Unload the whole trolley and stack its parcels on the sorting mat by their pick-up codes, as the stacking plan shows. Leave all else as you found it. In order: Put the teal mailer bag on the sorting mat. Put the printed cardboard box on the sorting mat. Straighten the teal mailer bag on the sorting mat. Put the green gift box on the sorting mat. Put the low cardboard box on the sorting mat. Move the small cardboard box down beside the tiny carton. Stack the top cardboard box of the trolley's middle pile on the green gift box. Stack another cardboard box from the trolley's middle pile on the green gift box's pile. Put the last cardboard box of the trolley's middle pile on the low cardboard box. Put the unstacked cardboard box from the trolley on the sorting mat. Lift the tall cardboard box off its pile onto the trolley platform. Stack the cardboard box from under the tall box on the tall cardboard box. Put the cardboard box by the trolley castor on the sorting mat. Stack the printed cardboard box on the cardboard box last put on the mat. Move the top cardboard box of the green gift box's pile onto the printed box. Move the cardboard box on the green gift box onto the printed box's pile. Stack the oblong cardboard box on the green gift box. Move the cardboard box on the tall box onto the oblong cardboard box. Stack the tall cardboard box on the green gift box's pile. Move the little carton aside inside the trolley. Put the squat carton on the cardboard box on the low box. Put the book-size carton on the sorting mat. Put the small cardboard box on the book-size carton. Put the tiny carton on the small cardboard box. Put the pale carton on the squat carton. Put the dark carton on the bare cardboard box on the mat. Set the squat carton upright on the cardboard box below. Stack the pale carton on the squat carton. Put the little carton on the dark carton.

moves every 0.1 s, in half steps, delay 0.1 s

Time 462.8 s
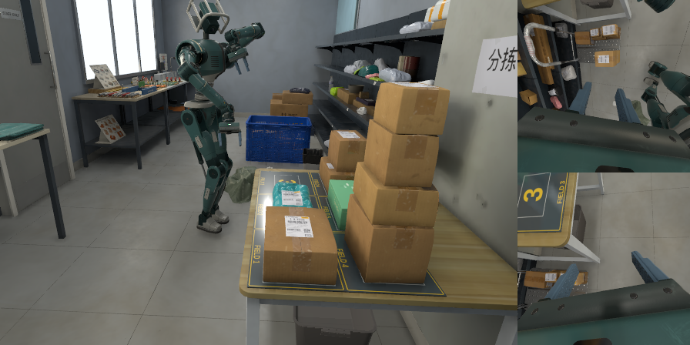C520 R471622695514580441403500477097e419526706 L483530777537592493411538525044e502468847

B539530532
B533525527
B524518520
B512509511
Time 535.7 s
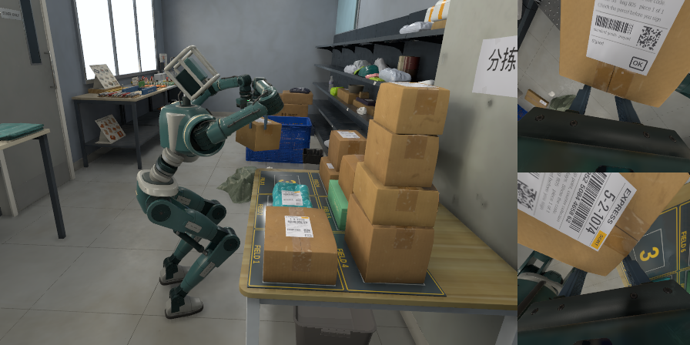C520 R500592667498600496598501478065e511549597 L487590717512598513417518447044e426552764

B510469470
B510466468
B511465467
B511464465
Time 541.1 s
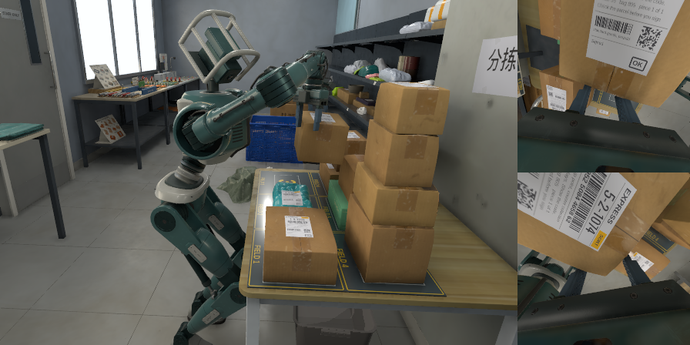C520 R543559531496600497569501428065e510521468 L560558580518598505402518502044e533524647

R569484500502498496500 L567486468497498501500
R576490499e517498533 L573494464e516496448
R581494497e512488539 L575498463
R581494497e513488542 L575496463496498498500
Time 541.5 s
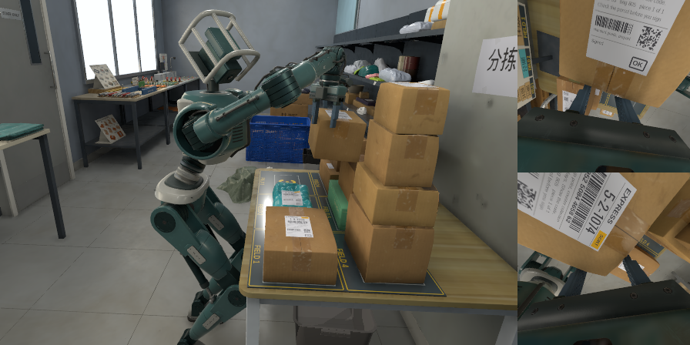C520 R558557527495600496568501427065e514521474 L575556576517598505401517503044e537524638

R582494500e519498547 L575498463
R578496500503498495500 L571500463
R568500502 L562506463496500498500
R555504506 L548508465
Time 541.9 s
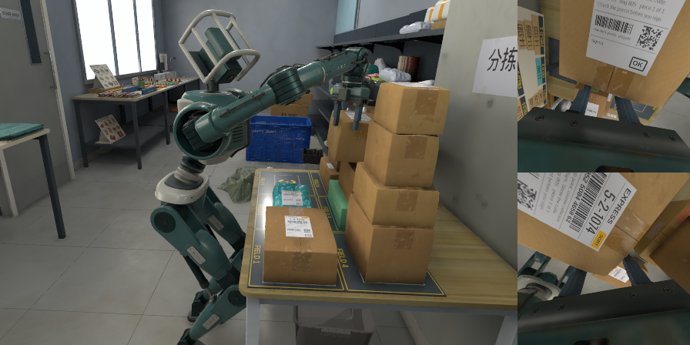C520 R575558523495600496568500427065e519523483 L592557572517598504401517503043e540526625

R537510511 L529514472
R522514515 L511516477
R509516518 L501518479
R502512519 L494514480
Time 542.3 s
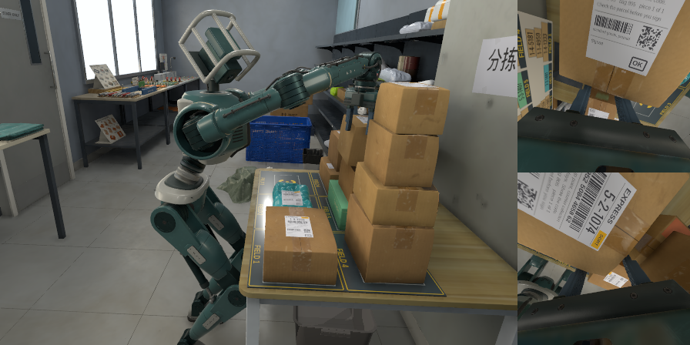C520 R582562521496600495568499427065e521526486 L600561570518598504402517503043e542529622

R499508520 L492510480
R501506521 L492508480497498501500
hold
R502502519507496499500
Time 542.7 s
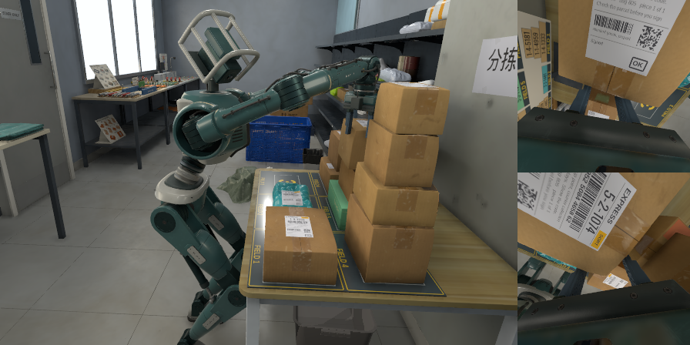C520 R582564521497600494568498427064e521526485 L599563570518598504402518504043e542530623

R499500520
hold
R500500518504496500520 L494498480497498501530
R498500514 L494498484
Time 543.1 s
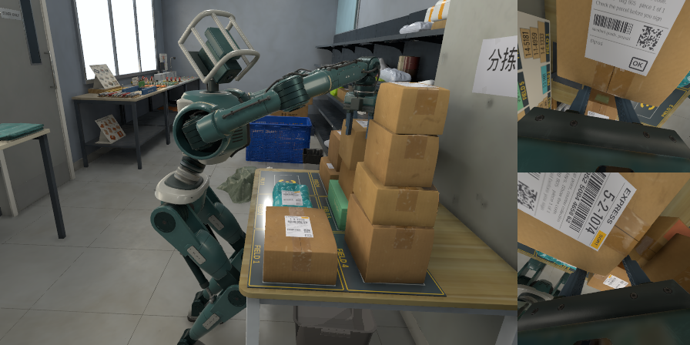C520 R582565521498600495568498427064e521527484 L599564570518598504402518504044e542530622

R492500507 L496498494
R487496496 L498496508
R482496487 L500496518
R484498483e485492475 L503498521
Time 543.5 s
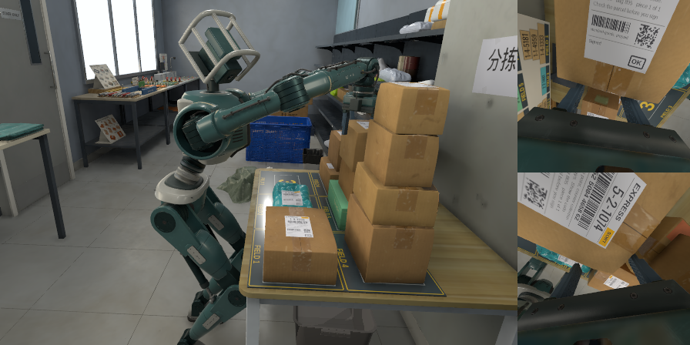C520 R580565521498600497569499428084e520526481 L599563570517598503402517503074e542530624

R490498484502500501500 L503498517
R494486490 L502486510
R497470496 L501472503e493480492
R496454503 L497454501
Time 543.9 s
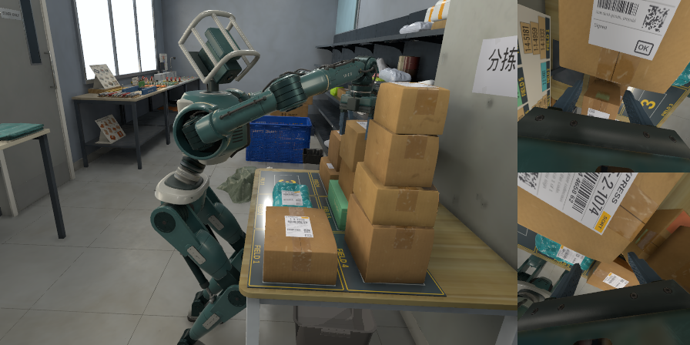C520 R578562518498600498569500428084e518524479 L600561573517598503402517503074e541528625

R495444506498500499500 L491444505
R487452514496502498500 L480452510501502503500
R475468524495504496500 L465470517500504504500
R464496534494506495500 L448498524500506509500
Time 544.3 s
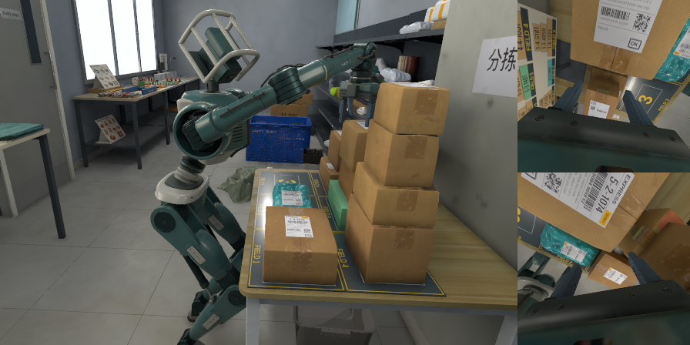C520 R576552521499600496568498427084e516520482 L596551575516599503401516504074e539524625

R454520545492508494500e486486491 L434522530501508512500
R449536551492508494500e487488494 L425540535501508512500e489514579
R446540552492508494500 L423546536501508512500e480506579
R448546548492508494500 L423550536501508512500e477504571
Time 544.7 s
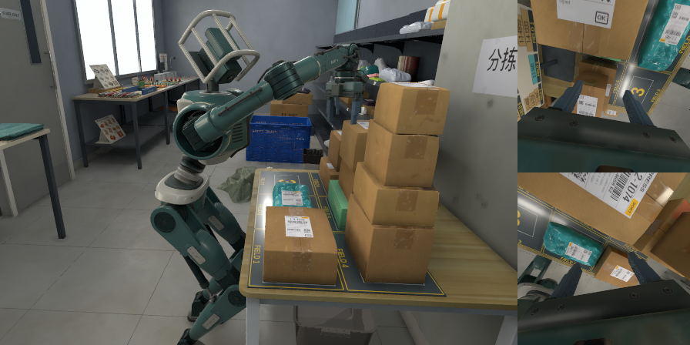C520 R567556529503600491564491424084e514518481 L584555581510599503401510509074e538526637

R453550546492508494500 L429554532501508512500e480514564
R464560538494506495500 L443564526499506511500e488526552
R474570525497504496500 L460574518500504509500e494530539
R485584513498502499500 L477588511
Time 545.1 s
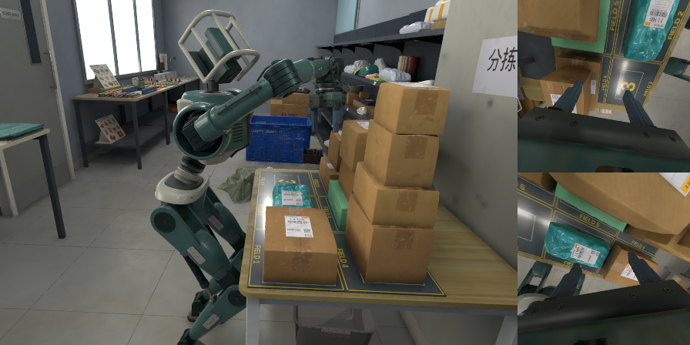C520 R557566539507599485559483421084e514517483 L569567588503600503401503514074e534529651

R493590505 L489592504
R499596502 L497598501
R500596500 L500596500
R500586500e516532499 L500588500
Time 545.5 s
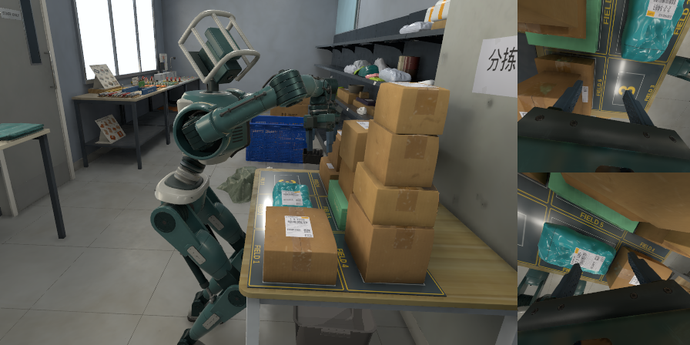C520 R555589541508598484559482421084e520527482 L566590589501600503401500515074e535540656

R500574500e514528502 L499576502
R500556500e511522501 L500556500
R500540500 L500538500
R500518500 L500518500500502500500
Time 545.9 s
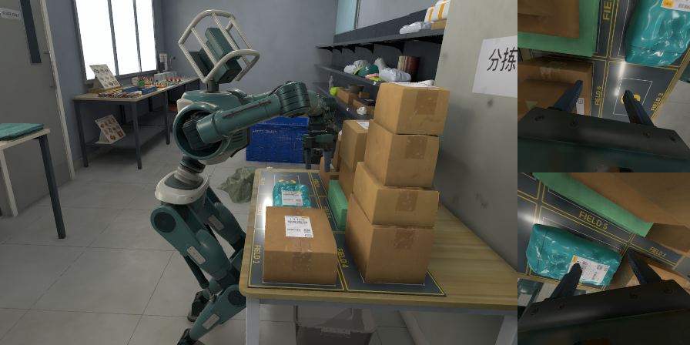C520 R555603541508598484559482421084e522531482 L566604589500600503401500515074e537545656

hold
hold
hold
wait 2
B497502495
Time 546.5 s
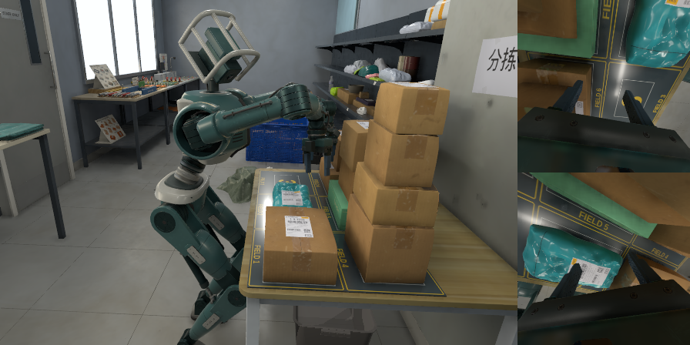C520 R555605541508598484559482421084e523532482 L566606589500600503401500516074e537546656

B491505487
L498500499 B485509478
B479513470
B473517461
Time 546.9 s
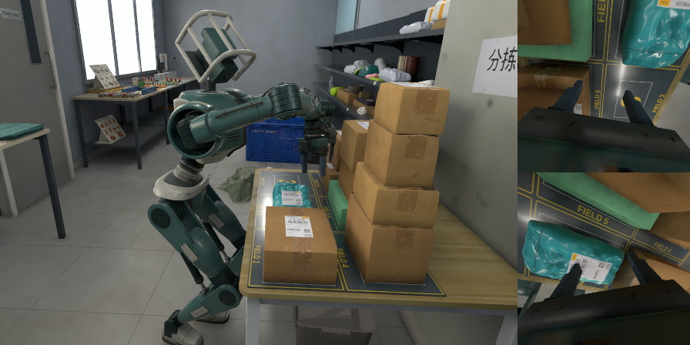C520 R548605539507598483554483418084e512532482 L562606586501600503402500522074e537546655

B468521452
B464524445
B460526439
B456529433
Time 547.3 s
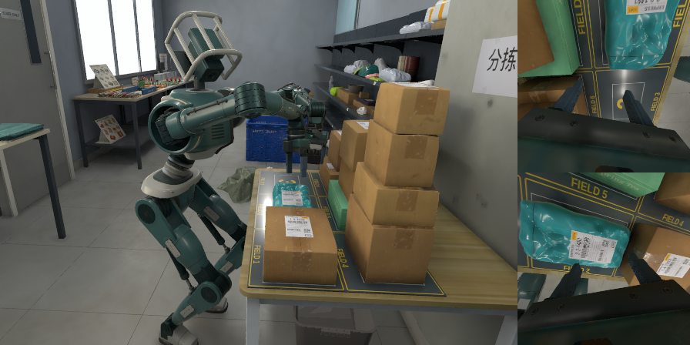C520 R530605536504598483540483410084e485532486 L551606580501600503407500537074e537546653

B453532428
B451534425
B449536421
B449536421
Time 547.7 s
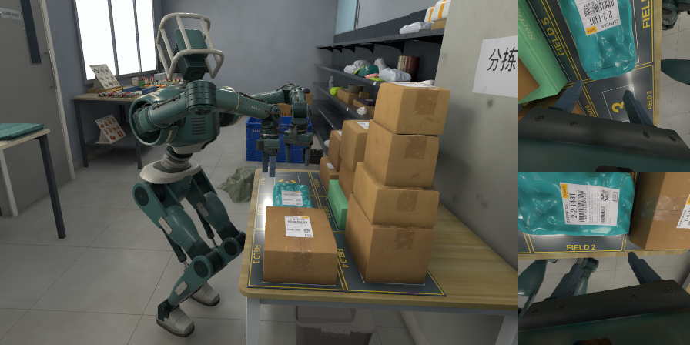C520 R503605537500598482518482403084e448532499 L534606576502600503418500557074e537546649

B448536419
B448535420
B449535421
B450535423
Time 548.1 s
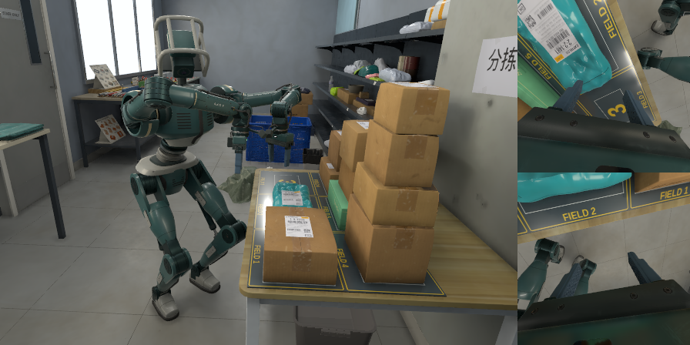C520 R475605545496598483494483402084e413532521 L515606574503600502435500576074e536546645

B452533427
B455530431
B459528437
B463525443
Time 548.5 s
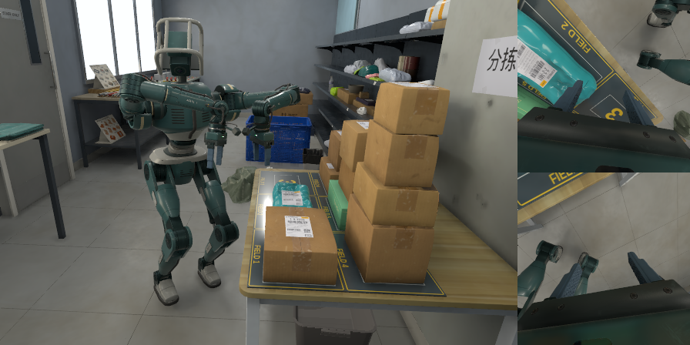C520 R454605557492598484473482405084e387532547 L499606578503600502452500588074e534546642

B467521450
B472518457
B477515465
B482511474
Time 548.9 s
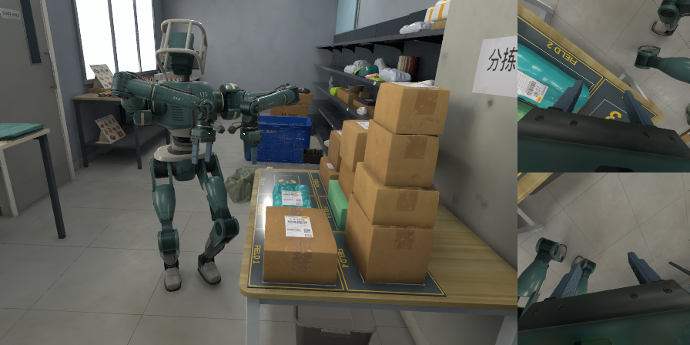C520 R443605566490598485462482409084e377532563 L490606581503600501464500593074e533546640

B488507483
L500500500 B494503492
B497501498
B494502500
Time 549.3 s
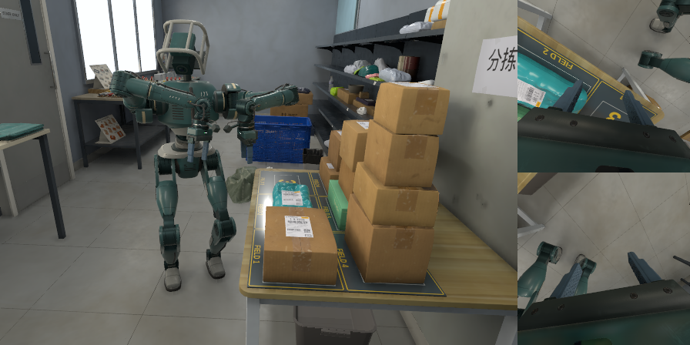C520 R439605570489598486458482411084e372532571 L487606583503600501468500595074e533546640

B487505500
B479508500
B473511500
B468513499
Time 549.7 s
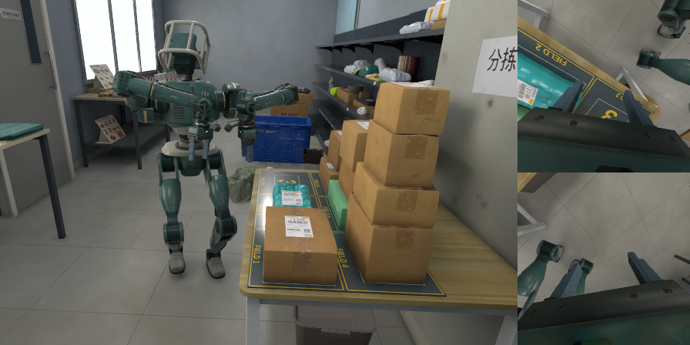C520 R439605577489598486458482411084e372532577 L487606590503600501468500595074e533546646

B462515499
B457517500
B452519500
B448520500
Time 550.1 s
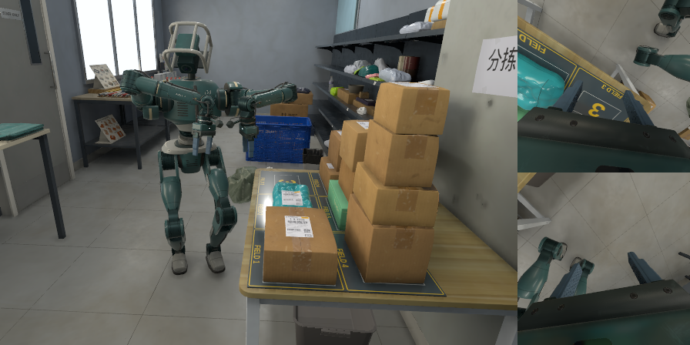C520 R440605596489598486458482411084e373532594 L488606608503600501468500595074e534546663

B445522499
B441523499
B438524500
B437525500
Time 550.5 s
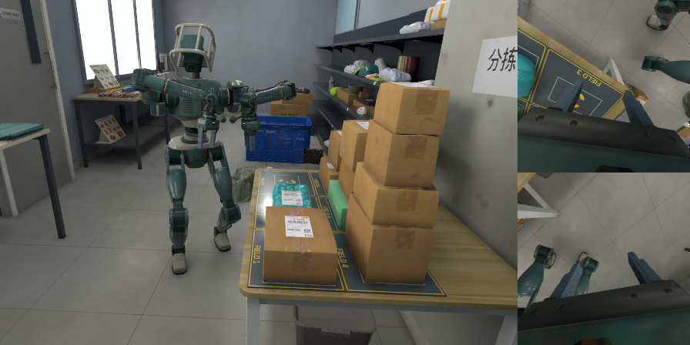C520 R441605626489598486457482411084e374532627 L489606639503600501468500595074e535546696

B434526500
B434526500
B433526499
B434526499
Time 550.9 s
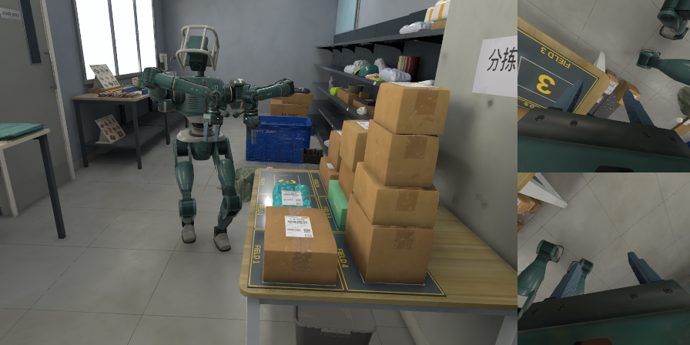C520 R442605653489598486457482411084e375532651 L490606666503600501468500595074e536546719

B435526500
B437525500
B437525499
B441523499
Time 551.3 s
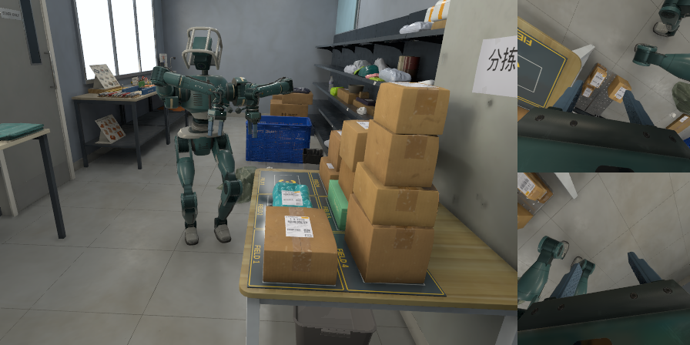C520 R443605684489598486457482411084e376532682 L491606697503600501468500595074e537546750

B443522500
B447521500
B452519500
B457517500
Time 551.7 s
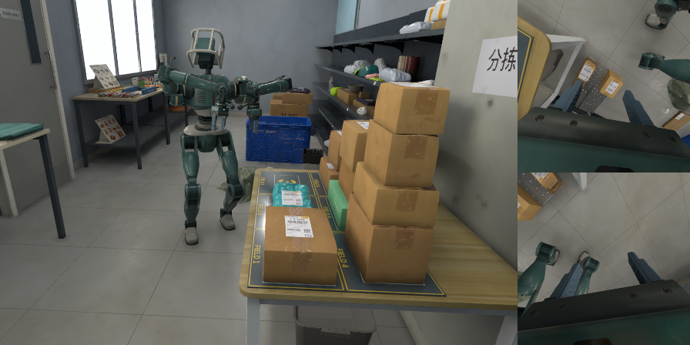C520 R444605713489598486457482411084e377532714 L492606725503600501468500595074e538546782

B462515500
B468513500
B473511500
B479508500
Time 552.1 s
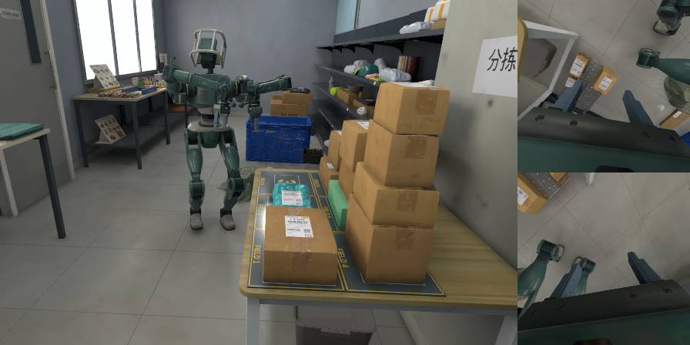C520 R445605727489598485457482411084e378532727 L493606740503600501468500595074e539546795

B485506499
B491503500
B497502502
B500505509
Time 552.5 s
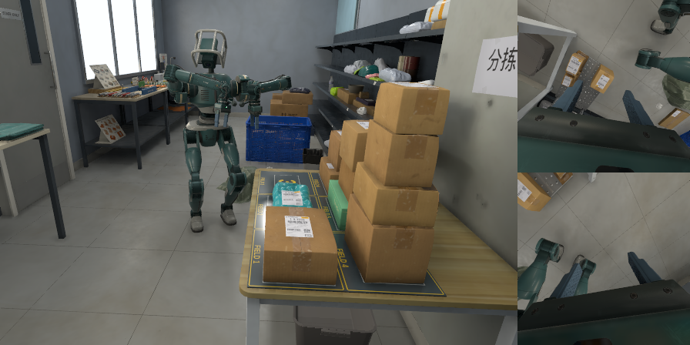C520 R445605734489598486457482411084e378532735 L493606746503600501468500595074e539546803

B501511520
B500518532
B498524543
B498529552
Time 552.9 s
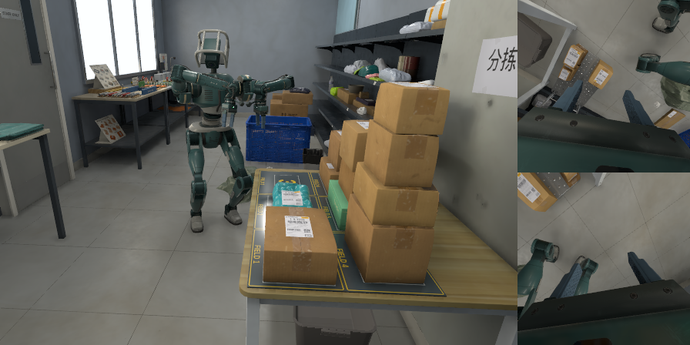C520 R458605737490598485464483409084e388532734 L504606753503600501461500592074e545546811

B498532558
B498533560
B497534561
B498533560
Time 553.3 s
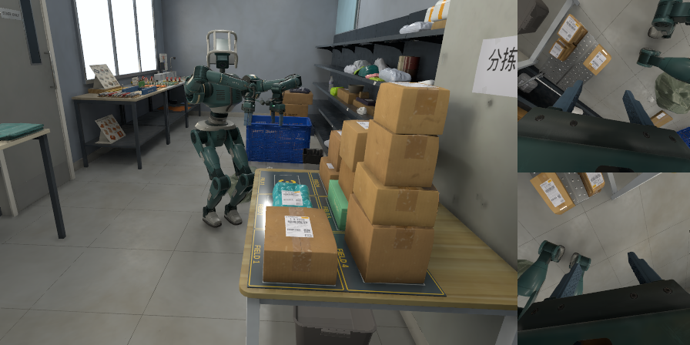C520 R487605752493598484480482404084e418532736 L531606776503600502446500584074e560546839

B498530556
B498527551
B499522541
B500517531
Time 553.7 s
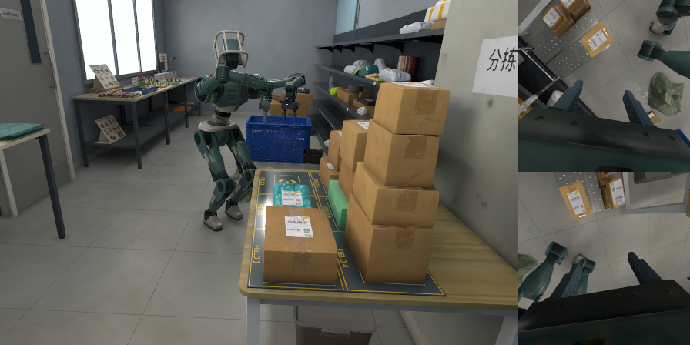C520 R514605772496598482498482402084e452532745 L552606803502600502432500573074e571546874

B500511520
hold
hold
hold
